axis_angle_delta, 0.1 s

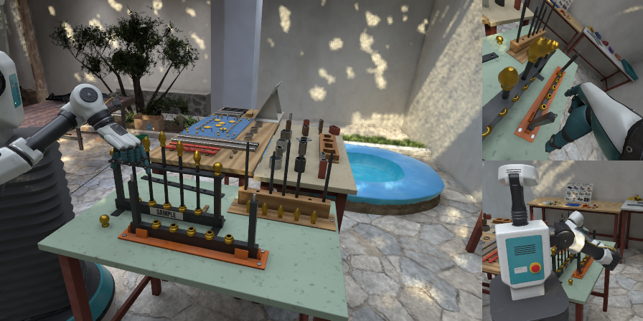R 413 -410 241, -1 1 -100, 78 -63 -1, 71, tips 15 -12 123, 15 106 124, 6 43 75, -10 41 67, -22 39 61. Base. Camera 389 -1231 585, 40 84 -38, 91 -41 4

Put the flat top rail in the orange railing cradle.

position: 0.2 0.0 0.1; gripper: 6.6; thumb: 0.0 0.5 0.1; index: -0.1 -1.0 0.2; middle: 0.0 0.0 -0.1; ring: 0.0 0.0 -0.1; little: 0.1 -0.1 -0.1
base: 0.0 0.0 0.0
